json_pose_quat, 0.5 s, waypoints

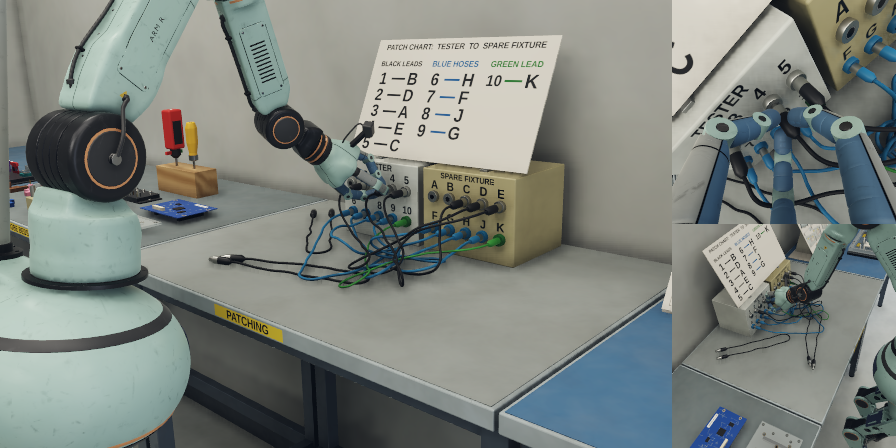R 549 -10 116, 79 -20 -58, -61 -28 -74, 10, tips 0 -13 146, 13 5 145, -12 5 145. Base. Camera -468 -923 415, 68 69 -26, 70 -71 -4
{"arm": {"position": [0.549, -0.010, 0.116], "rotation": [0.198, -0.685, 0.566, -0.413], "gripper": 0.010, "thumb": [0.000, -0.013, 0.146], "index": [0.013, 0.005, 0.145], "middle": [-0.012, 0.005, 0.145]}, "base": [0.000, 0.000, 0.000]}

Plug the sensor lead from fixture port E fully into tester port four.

{"arm": {"position": [0.547, -0.011, 0.116], "gripper": 0.015, "thumb": [0.000, -0.016, 0.146], "index": [0.015, 0.007, 0.146], "middle": [-0.015, 0.007, 0.146]}}
